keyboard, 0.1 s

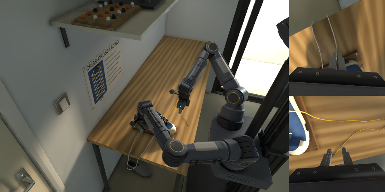R 261 936 943, 3 99 14, 44 -13 89, 30. L -17 939 762, -12 99 8, -62 -14 77, 3. Base. Camera 1047, 0 65 76, 100 0 0

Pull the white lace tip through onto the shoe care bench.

R> a10 r1 w6 k1 q4 L> d13 r10 w1 i1 q4 j1
